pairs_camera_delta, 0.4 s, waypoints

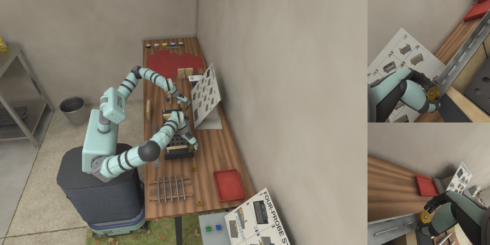R 44 144 1302, 0 70 71, 72 49 -49, 32, tips 13 17 104, 20 61 106, 6 61 105. L -1 -97 1538, 0 70 72, -100 -1 1, 31, tips 13 -17 105, 20 -61 106, 5 -62 105. Base. Camera 2026, 0 -70 -72

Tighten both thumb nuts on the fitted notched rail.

R: position x=-1 y=+0 z=+0 rotation rx=+0.0 ry=-11.0 rz=-11.2 grip=-1 thumb thumb_x=+0 thumb_y=+0 thumb_z=+0 index index_x=+0 index_y=+0 index_z=+0 middle middle_x=+0 middle_y=+0 middle_z=+0 | L: rotation rx=-0.2 ry=-11.0 rz=-11.2 grip=+1 thumb thumb_x=+0 thumb_y=+1 thumb_z=+0 index index_x=+0 index_y=+0 index_z=+0 middle middle_x=+0 middle_y=+0 middle_z=+0 | base forward=+0 left=+0 turn_left=+0.0
